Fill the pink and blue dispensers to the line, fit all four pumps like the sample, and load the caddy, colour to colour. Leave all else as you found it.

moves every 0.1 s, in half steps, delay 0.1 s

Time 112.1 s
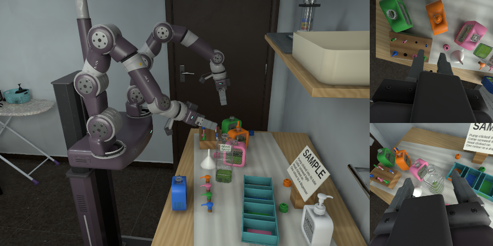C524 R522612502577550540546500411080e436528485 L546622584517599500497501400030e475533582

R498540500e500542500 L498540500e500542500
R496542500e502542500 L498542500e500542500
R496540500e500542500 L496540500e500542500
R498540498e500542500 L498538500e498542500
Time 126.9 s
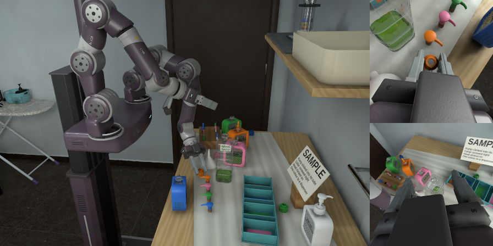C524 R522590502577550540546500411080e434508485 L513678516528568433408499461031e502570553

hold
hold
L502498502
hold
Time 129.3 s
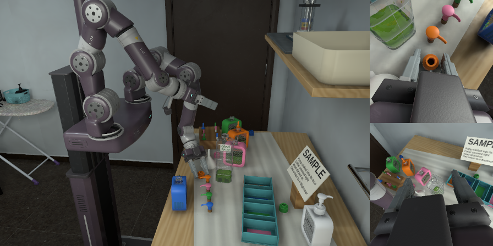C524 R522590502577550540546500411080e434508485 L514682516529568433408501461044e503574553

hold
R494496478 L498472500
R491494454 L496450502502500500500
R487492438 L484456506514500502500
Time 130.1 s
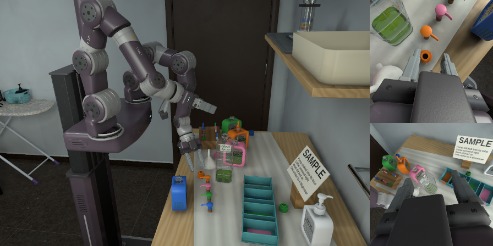C524 R519589487577550540546500411080e434507482 L508675518528580447408507462044e496559548

R493496456500502500500 L486496510562512513500
R497496476 L512494498554518521500
Re500502498 L530494491545520529500e519488474
R500498502e498502502 L540494489535518529500e537500475
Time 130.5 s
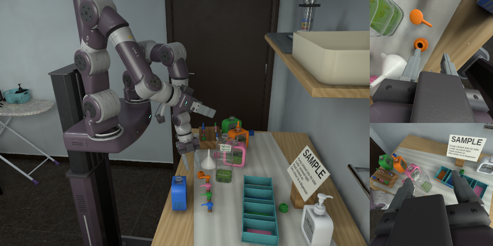C524 R517588477577550540545501411080e435507480 L505674520518597482404513475044e487550538

L538494491523514525500e532510485
L522494494512508514500e518510496
Le506504500
L498498502
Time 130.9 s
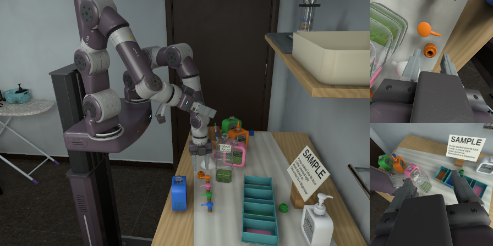C524 R518588477577550539545500411080e435507480 L513674517500600500401500487044e493551535

hold
hold
hold
R502498504
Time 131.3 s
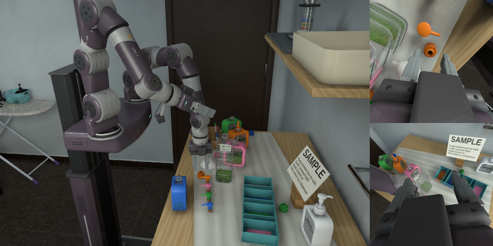C524 R517588477577550539545500411080e435507480 L512673517500600500401500487044e493551535

L500498504
hold
R498498504
hold
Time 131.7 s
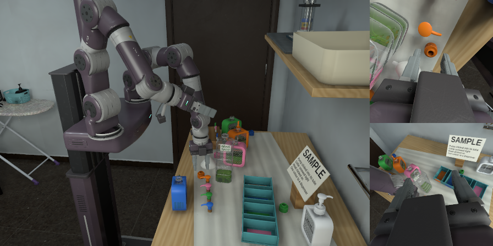C524 R518588477577550539545500411080e435507480 L513673518500600500401500487044e493551535

hold
L500520504
L500542506
L498548506
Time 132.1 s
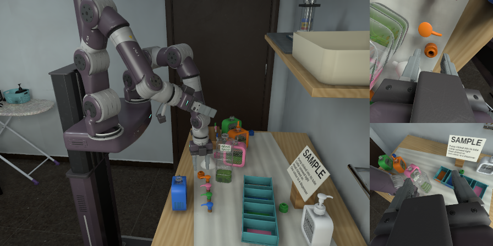C524 R518588477577550539545500411080e435507480 L513675518500600500401500487044e494552535

L498540502500500500500
L498530502
L498520502
L498512502
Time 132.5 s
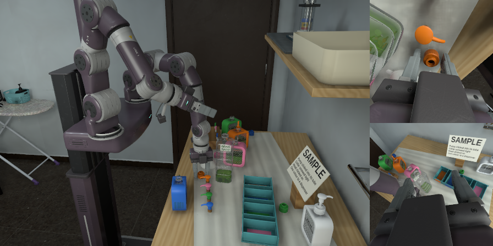C524 R518588477577550539545500411080e435507480 L513684518500600500401500487044e496560533

L498508502
hold
hold
L500502502500500500460
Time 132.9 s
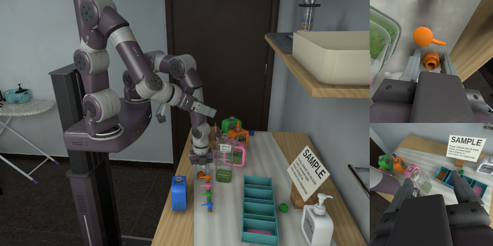C524 R518588478577550539545500411080e435507480 L513686518500600500401500487044e497561533

L500502502500500500460
L498502502500500500464
hold
hold
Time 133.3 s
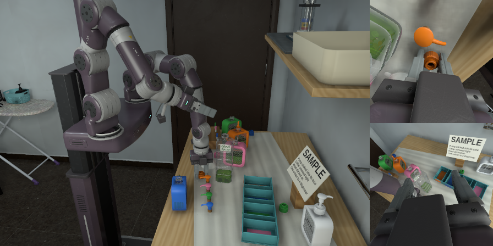C524 R518588477577550539545500411080e435507480 L513686518500600500401500487031e497561533

hold
hold
hold
L498474502
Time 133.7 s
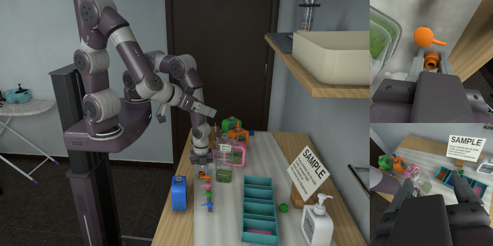C524 R518588478577550539545500411080e435507480 L513686518500600500401500487031e497561533

L498442502500498498500
L498414504498490496500
L498406510496480492500
L501400524490466488500
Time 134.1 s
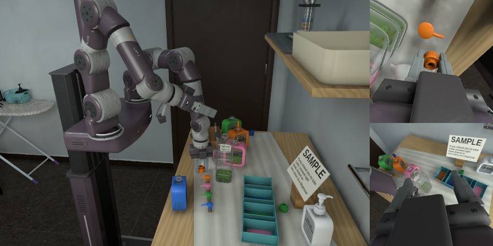C524 R518588477577550539545500411080e435507480 L513676518501600499401501484031e494552535

R498500508498498498500 L505398540486454486500
R499514530494490496500 L507404554484448486500
R501528556488480494500 L509408562482444488500
R502536576486474492500 L510412568480440490500
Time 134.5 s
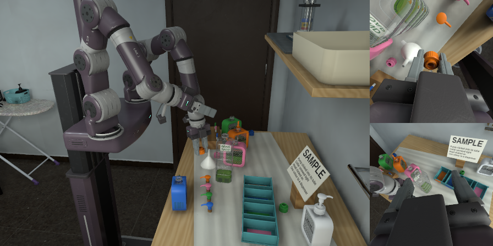C524 R518589480577550541548498412080e436508480 L514655525513599492411508455031e486533546

R502538590486474490500 L512414572480436492500
R506536602486476492500 L516416574480432494500
R510530606488478492500e516508512 L520418578480426496500e453444565
R516522606490482494500 L526422581482422500500
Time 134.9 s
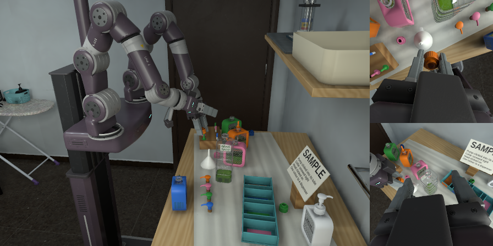C524 R520597498571550549562487423080e443510481 L517637539524596486440504420031e476519561

R520520602492488496500 L536428581484416502500
R526518603496492498500e543510537 L552438581484410506500e481480524
R530520601498494498500 L564446577484408510500e497494530
R532522601500498498500 L576460572484406514500e522506522
